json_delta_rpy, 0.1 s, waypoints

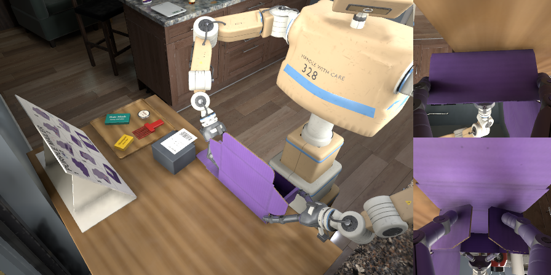R 444 -98 30, 0 67 -74, -100 0 0, 59, tips 0 -41 146, 0 34 146. L 442 155 43, 1 -83 -56, 100 0 0, 126, tips 0 79 144, 0 -75 146. Base. Camera 944 376 830, -46 -54 -71, -77 64 1

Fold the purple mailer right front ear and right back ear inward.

{"right": {"position": {"x": -1.8, "y": 44.0, "z": 7.4}, "rotation": {"roll": -12.1, "pitch": -4.2, "yaw": -2.2}, "grip": 0.39, "thumb": {"thumb_x": 0.0, "thumb_y": 6.4, "thumb_z": -1.1}, "index": {"index_x": 0.0, "index_y": -3.2, "index_z": 0.0}}, "left": {"position": {"x": -1.8, "y": -0.5, "z": -2.4}, "rotation": {"roll": -0.3, "pitch": 0.1, "yaw": -0.3}, "grip": 0.97, "thumb": {"thumb_x": 0.0, "thumb_y": -25.3, "thumb_z": 7.6}, "index": {"index_x": 0.0, "index_y": 30.8, "index_z": 7.2}}}
